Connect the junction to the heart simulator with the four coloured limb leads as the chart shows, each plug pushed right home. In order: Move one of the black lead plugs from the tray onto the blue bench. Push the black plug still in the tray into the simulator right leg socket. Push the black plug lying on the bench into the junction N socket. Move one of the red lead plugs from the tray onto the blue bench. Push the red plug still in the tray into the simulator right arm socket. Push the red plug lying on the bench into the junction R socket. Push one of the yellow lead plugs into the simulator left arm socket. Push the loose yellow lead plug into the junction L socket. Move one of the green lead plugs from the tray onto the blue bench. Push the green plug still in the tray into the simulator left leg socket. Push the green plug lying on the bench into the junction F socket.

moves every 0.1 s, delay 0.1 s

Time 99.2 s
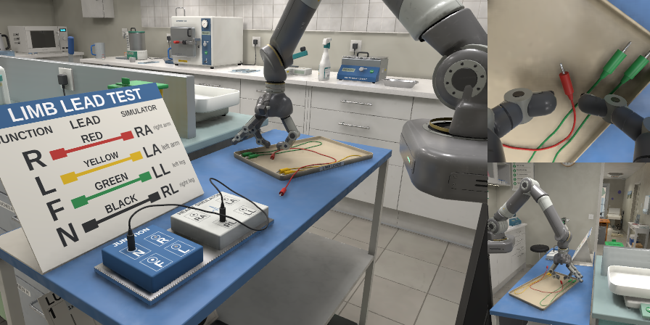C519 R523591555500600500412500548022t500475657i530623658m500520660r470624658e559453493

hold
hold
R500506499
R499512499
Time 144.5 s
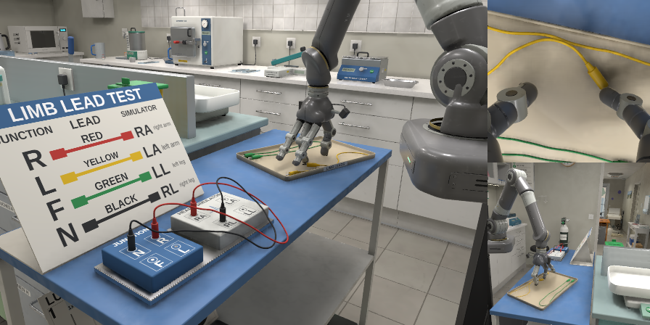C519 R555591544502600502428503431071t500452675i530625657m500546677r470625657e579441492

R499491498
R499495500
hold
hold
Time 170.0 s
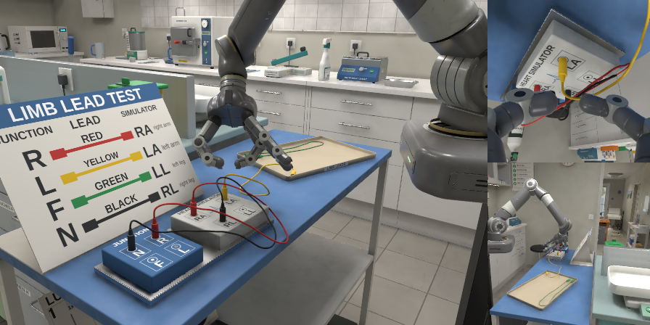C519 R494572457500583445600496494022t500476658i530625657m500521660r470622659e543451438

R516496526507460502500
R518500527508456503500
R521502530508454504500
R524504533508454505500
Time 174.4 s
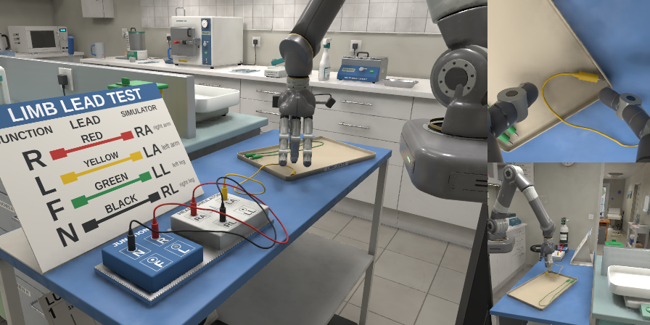C519 R536583522500600503491503400069t500453674i530625657m500545676r470622659e582435481

hold
hold
R500506500
R499512499
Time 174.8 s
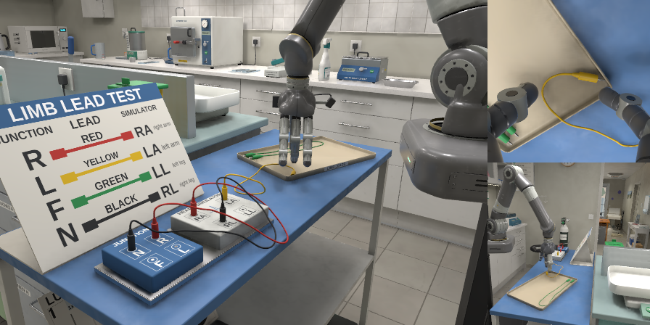C519 R536583522500600503491503401069t500453674i530625657m500545676r470622659e582435481

R498515499
R499514499
R500512499
R500511500
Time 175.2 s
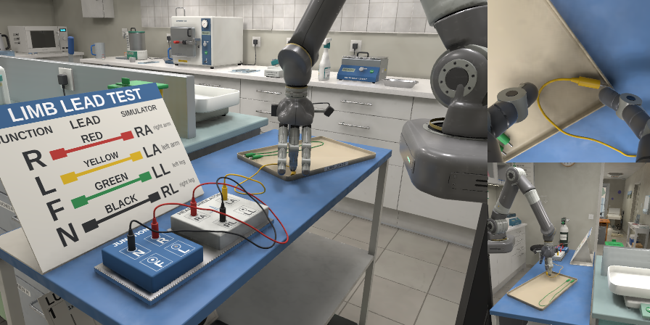C519 R536589521501600503491503400069t500453674i530625657m500545676r470622659e578438484

R500506506
R502502511
R503500515
R502500517
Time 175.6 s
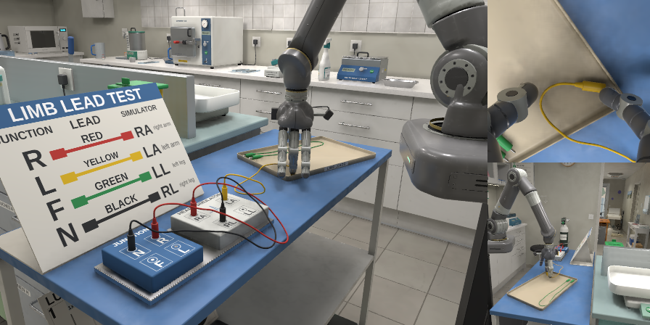C519 R536592524501600503490503401070t500453674i530625657m500546676r470622659e577440487

R501501519
R501501518e498504506
R502500516m500499501
R502500513m500498501
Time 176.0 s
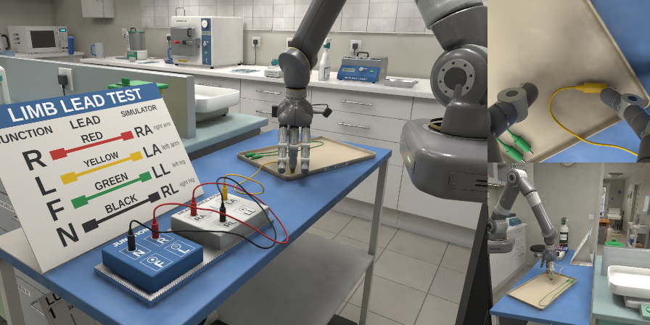C519 R536592532500600503491503400071t500453674i530625657m500547676r470622659e577442491

R501496507
R500493501m500497500
R499491498m500499500
R499491498
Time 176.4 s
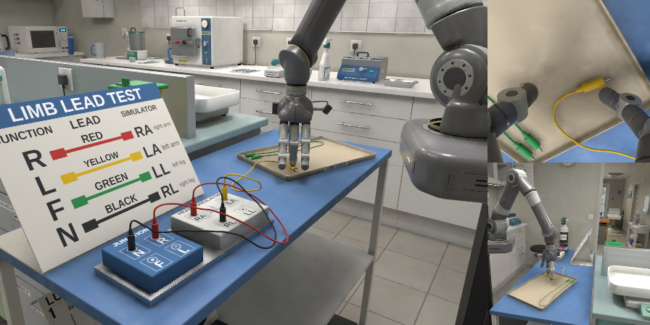C519 R537589535500600503490503401069t500453674i530625657m500545677r470622659e578441491

R500494499
hold
hold
hold
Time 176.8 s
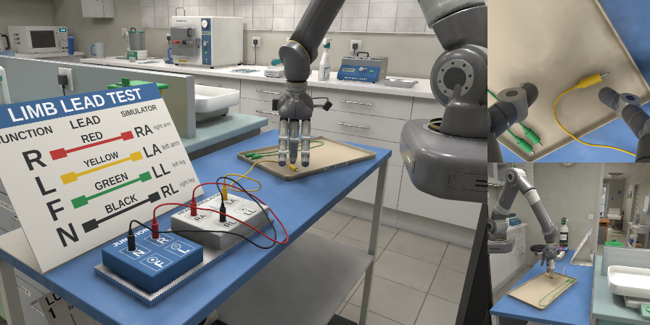C519 R537587534500600503491503401069t500453674i530625657m500545677r470622659e579440489

hold
R500500499500502500500t500503495m500496494r500502498
R500501499500505500500t500508489m500489483
R500501498500507500500t500511484m500489484
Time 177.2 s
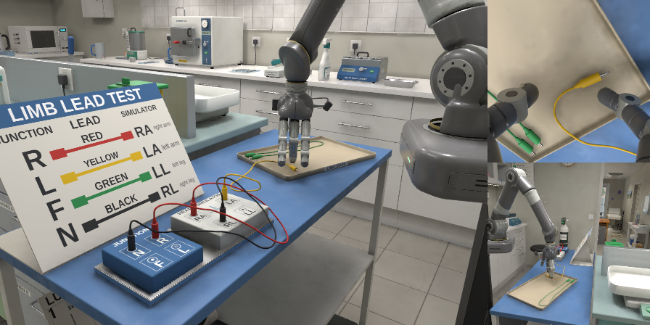C519 R537588534501600503488503401064t500455672i530625657m500542673r470622659e579440489

R500501498500510500500t500511488m500490490
R500502497499514501500m500490497
R500502496499516501500t500504497m500489499
R500503495499518500500t500502500m500495500
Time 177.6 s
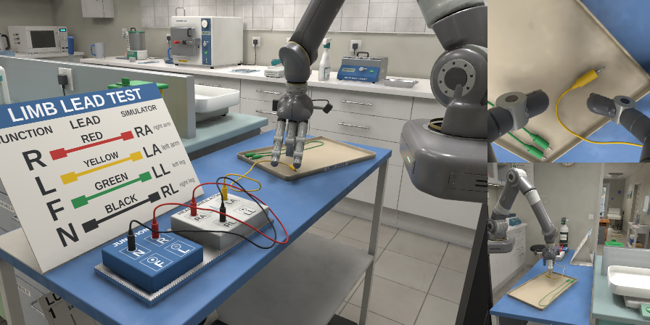C519 R537588533500600502471502404036t500468657i530625657m500527660r470621660e578440489

R499503495499521500500t500504501m500496500
R499503495499523501500t500506501
R500503495499524501500t500504500i500499501m500498499
R500503494499523501500t500506498i500495504m500493496r500500499
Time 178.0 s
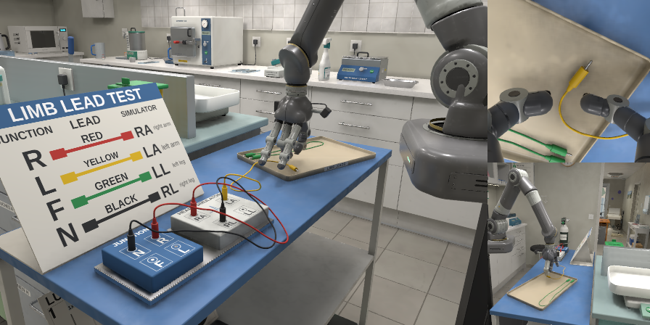C519 R537590531500600501441501419027t500472658i530625657m500522660r470621660e576440487

R500503494500522500500t500501500i500500499m500499500r500503497
R500503495500520500500t500502499i500498502m500495499r500502498
R500502496499517501500t500501501i500503498m500503502r500506495
R500502497499514501500r500503497
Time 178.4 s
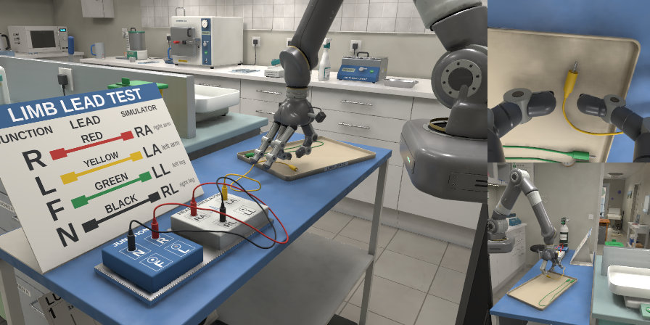C519 R536591529500600500420500440021t500475657i530623658m500519659r470619662e573441485

R500502498499511500500t500501501i500501499r500505496
R500501498500508500500r500504496
R500500498500505500500
R500500499500503500500i500502498r500505496
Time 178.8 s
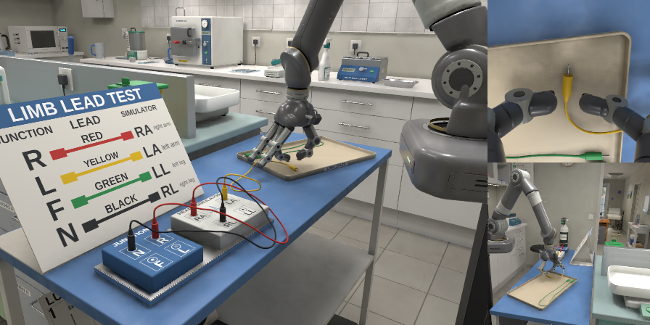C519 R536592527499600500410499457022t500476658i530623659m500521660r470621660e572441485

Ri500503497
Rr500503497
hold
R500501500i500504496
R501506500
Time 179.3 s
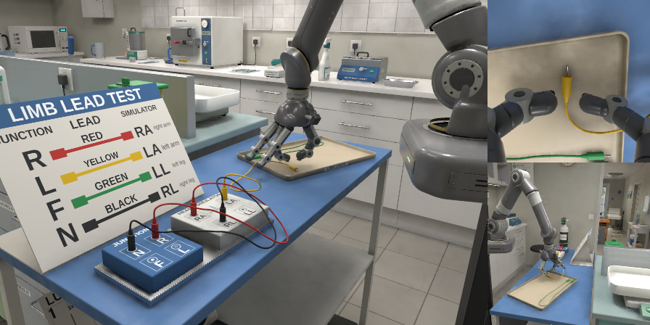C519 R536592527499600500409499458022t500476658i530622659m500521660r470625657e572441484

R501511500
R501514500
R500514501
R500512500
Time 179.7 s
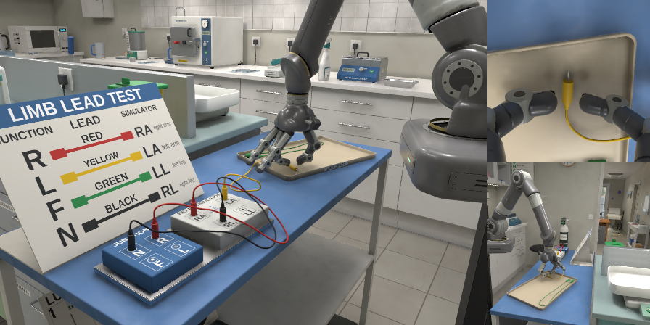C519 R537595527499600499409499458022t500476658i530622659m500521660r470625657e570443487

R500508500
hold
hold
hold
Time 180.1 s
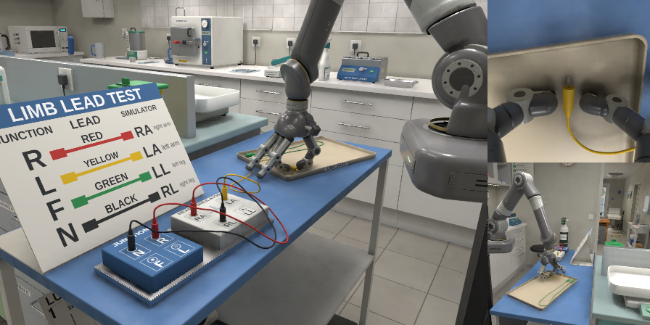C519 R537599528499600500409499458022t500476657i530622659m500521660r470625656e568445489

Rt500504501i500503498m500496501
hold
Rt500504501m500496501
Rt500503500m500495500
Rt500503500m500495500
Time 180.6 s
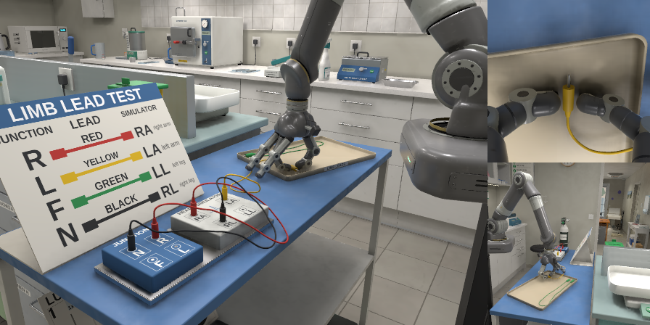C519 R537599528499600500409499458015t500480657i530624657m500518660r470625656e568445489

Rt500503500m500495500
Rt500503500m500495500
Rt500499500m500499500r500499501
Rt500502499i500497503m500496498r500496503
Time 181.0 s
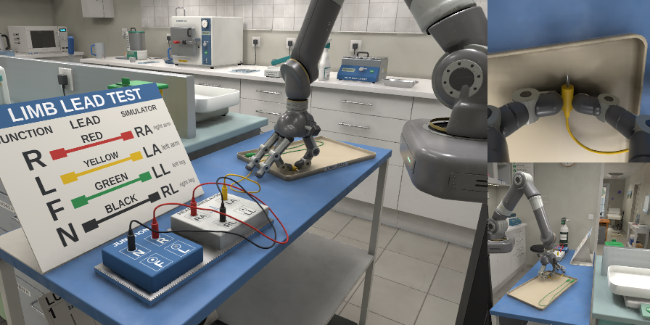C519 R537599528499600500409499458008t500482657i530625657m500513660r470625656e568445489

Rt500504498i500493506m500493496r500493506
Ri500493506m500492496r500493506
Ri500492506m500493497r500492506
Ri500492506r500492506
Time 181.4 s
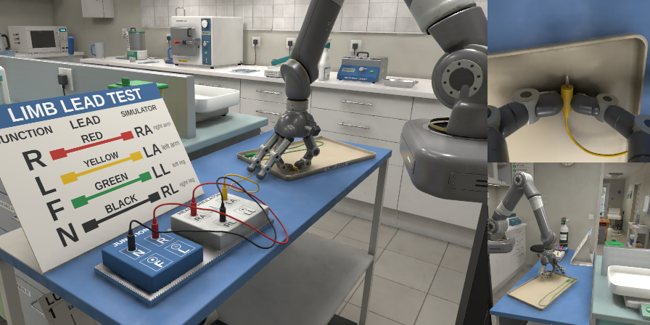C519 R537599528499600500409499458006t500482657i530619662m500512659r470619661e568445489

Rt500504499i500492506r500492506
Ri500492505m500493497r500492505
R500500500i500492505r500492505
R500493500t500505498i500492505r500492505
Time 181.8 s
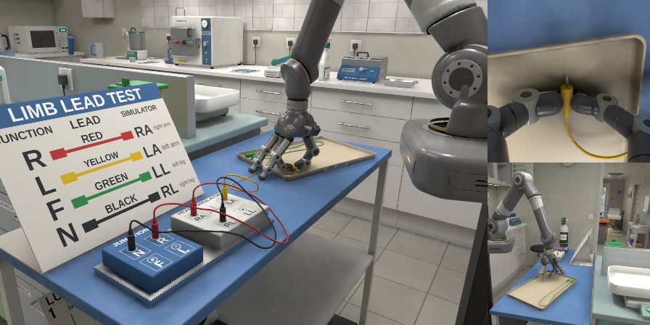C519 R537599528499600500409499458006t500482657i530613666m500512659r470615665e569445489

R501484499i500492505r500492505
R500476495500499500500i500492505r500492505
R498473488499498501500i500493504m500492496r500492505
R496478473499496502500i500495503r500491504
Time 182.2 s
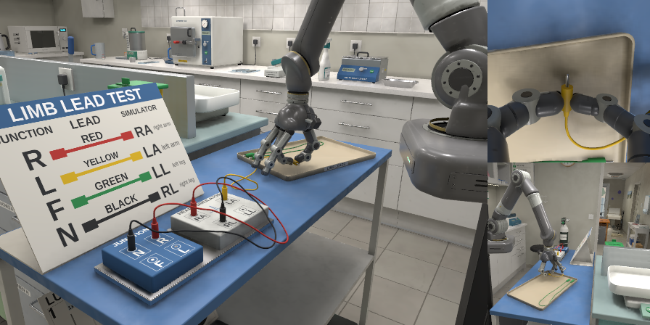C519 R536593527498600499409498458006t500483657i530603672m500512660r470605671e572441485

R494485458498493503500
R493492447497491504500
R492496441496491506500r500498501
R492497439496490506500
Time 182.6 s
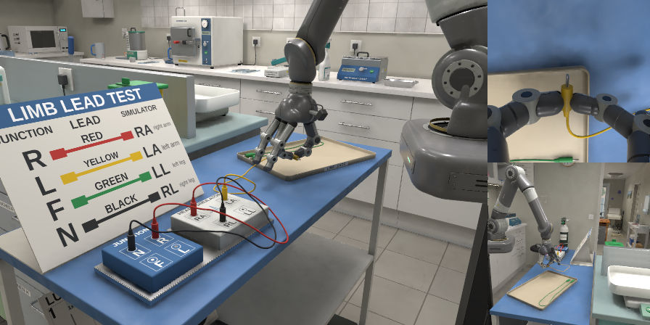C519 R534585510494600496414493449006t500483657i530598675m500511660r470596675e579434475

R492497438495490505500
R491497437495490505500
R490496439495490506500
R490495439494490506500
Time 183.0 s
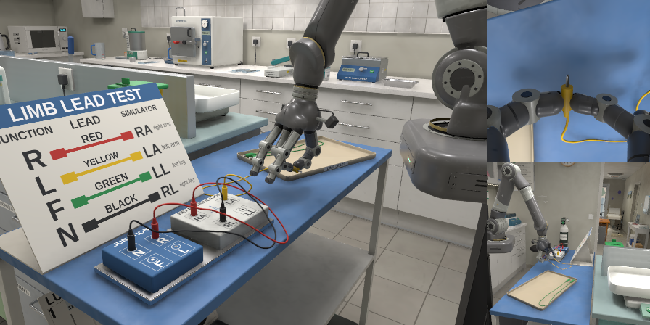C519 R531584485487599490422484439006t500483657i530598675m500511660r470594676e584430468

R489494439494491505500
R486493439494491505500
R483493440495491504500
R477494442495493504500
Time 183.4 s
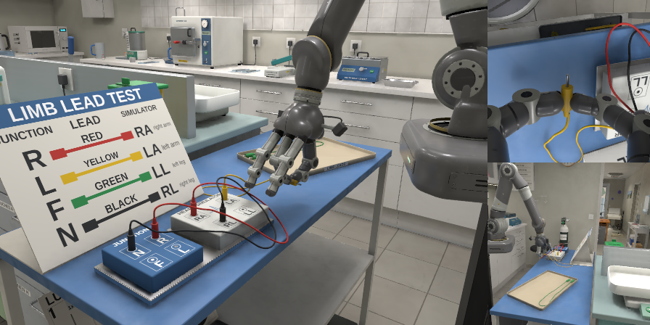C519 R525582455482596480435473429006t500483657i530598675m500511660r470594676e586429462

R470494444495494503500e483504492
R463494449496496502500e476506491
R458496454
R458503461499499501500
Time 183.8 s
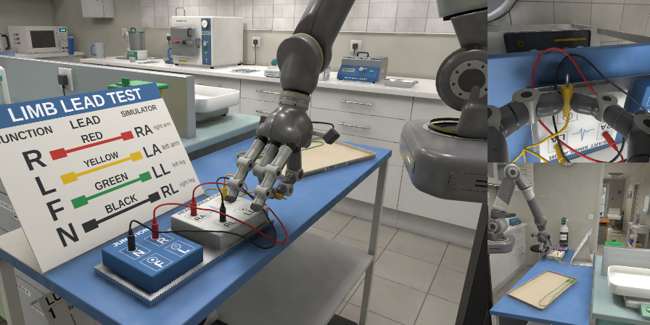C519 R513579430480594474443467425006t500483657i530598675m500511660r470594676e579430457

R463509467499499501500
R476512478
R488512489
R495507497
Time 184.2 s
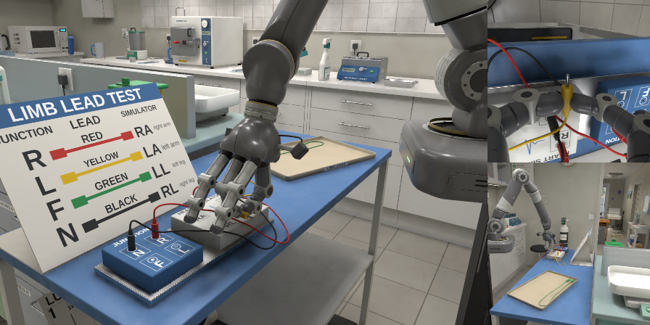C519 R499582416481594473444467424006t500483657i530598675m500511660r470594676e565435453

R499503500
hold
hold
R498505498
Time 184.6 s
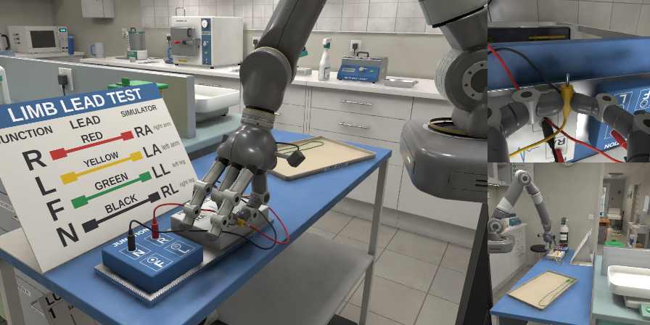C519 R498584415480594473444466425006t500483657i530598675m500511660r470594676e563437453

R496511496
R496513496
R497512497
R498511497
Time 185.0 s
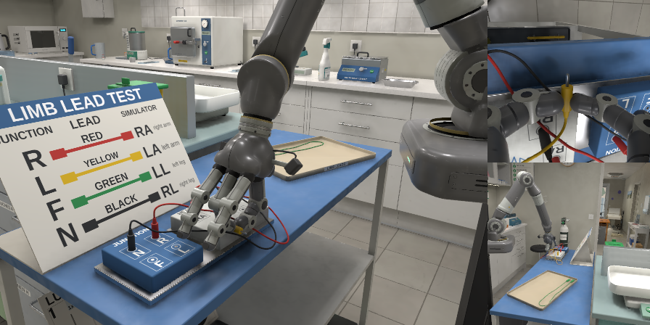C519 R496588414480594473444466425006t500483657i530598675m500511660r470594676e559439453

R497511497
R497509498
R498506500
hold
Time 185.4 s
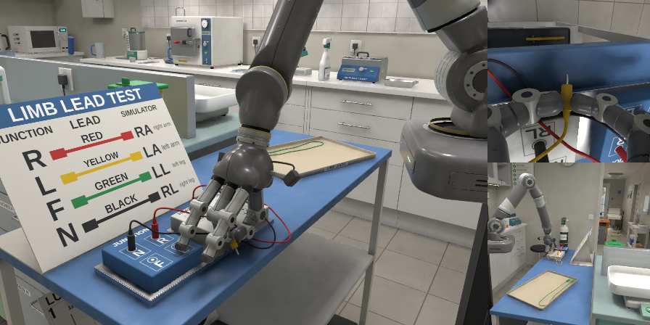C519 R496592412480594473444466425005t500483657i530598675m500511660r470594676e555442453

hold
hold
Rt500508496i500502498m500487493r500504498
Rt500513493m500480487
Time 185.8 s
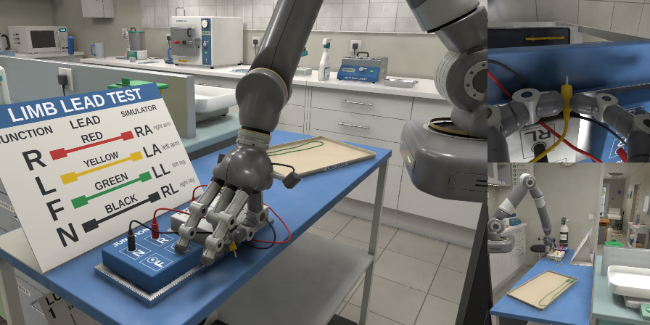C519 R496593412480594473444466425005t500483657i530598675m500511660r470594676e554442453

Rt500514492i500500499m500478486r500502499
Rt500515492i500497501r500499501
R500498501i500496502
R503494501m500477485r500498501
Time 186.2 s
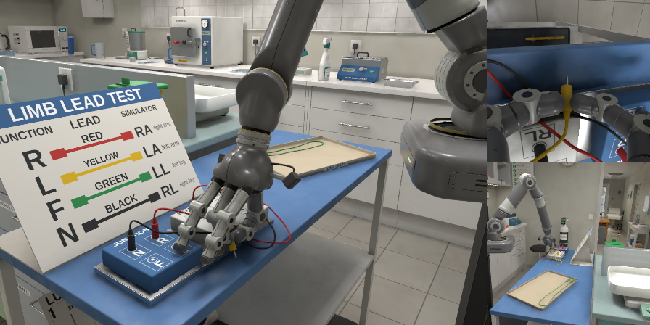C519 R496593412479594473444466425005t500483657i530598674m500511660r470597675e554442453

R506486502i500498501
R508476504
R503471503501499501500
R495472498504498502500
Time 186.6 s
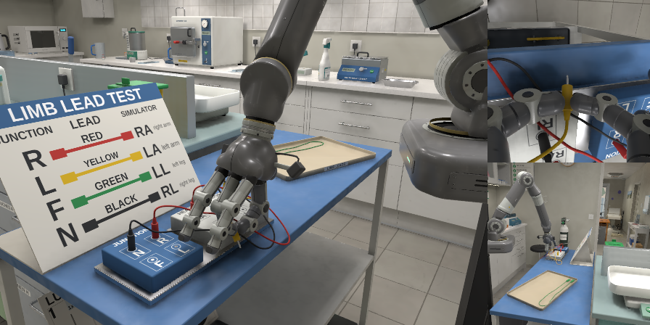C519 R498587413479594473444466425005t500484658i530595676m500512660r470595676e561438453

R487477492507498504500
R482480488510497506500
R479481486512496507500e511496470
R480484487512496508500e509498473
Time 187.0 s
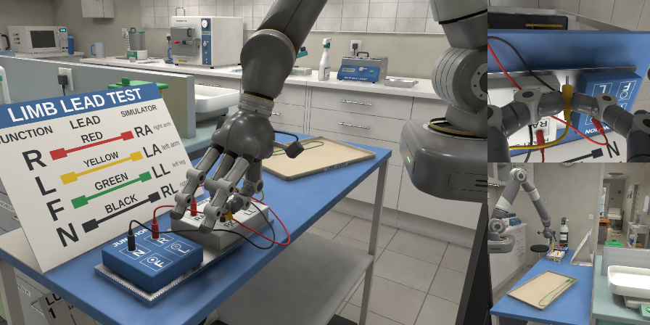C519 R493576411474595481449470420005t500484658i530595676m500512660r470595676e570433443

R482488490512496509500e508500473
R484490491512496509500e507501472
R485491491511496510500e507502472
R485492492511496510500e507503471
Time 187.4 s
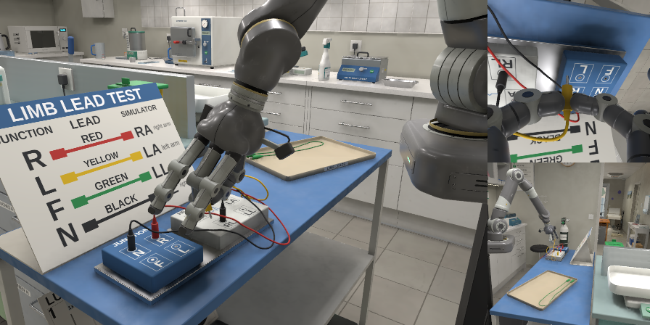C519 R485570406464593495457479412005t500484658i530595676m500512660r470595676e573433432

R485495493511496509500e506505470
R487499494510496509500e505507468
R488501495509496509500
R488501495509497509500
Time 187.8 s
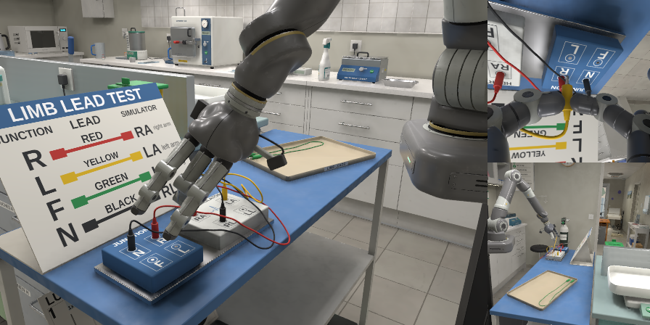C519 R479568403451587506465487407005t500484658i530595676m500512660r470595676e575434420

R489505496509497509500
R491512496507497508500
R494517497505498505500
R497520499503499503500
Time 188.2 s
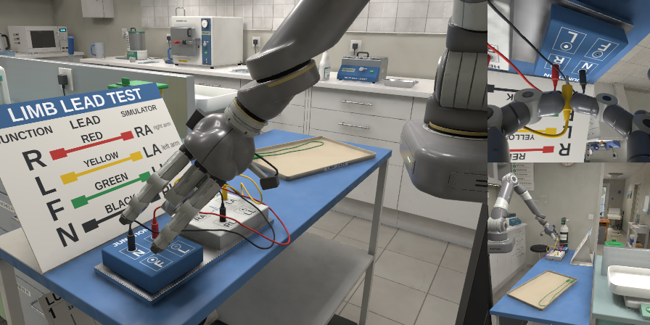C519 R474570402441580513471494405005t500484658i530595676m500512660r470595676e579441401

R499520500
R500518499
R500512500
R500505501
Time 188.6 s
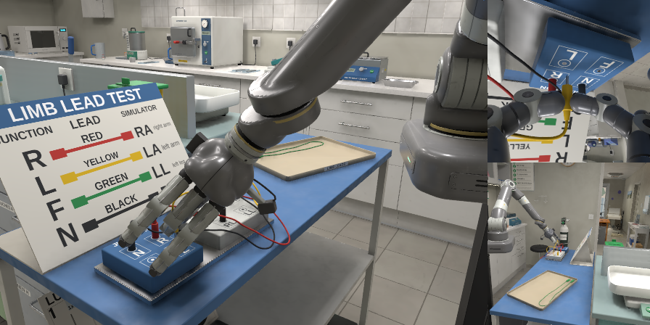C519 R473579401439578515472496404005t500484658i530595676m500512660r470595676e581452384

hold
hold
hold
hold
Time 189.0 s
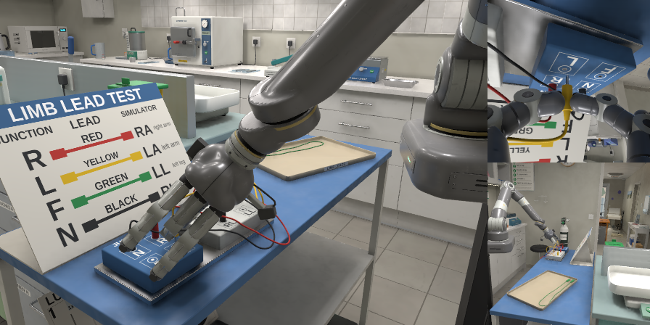C519 R473580401439578515472496404005t500484658i530595676m500512660r470595676e582454382

hold
hold
hold
R502504501501500501500
R502505502501499503500
